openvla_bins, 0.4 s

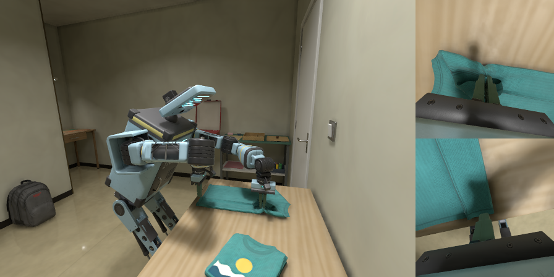R -44 298 1048, 2 98 20, -31 20 -93, 0. L 272 330 971, 1 98 19, -95 -5 31, 4. Base. Camera 1346, -2 -98 -20

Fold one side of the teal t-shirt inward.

128 128 128 128 128 128 1 123 143 125 129 127 128 13 128 128 128
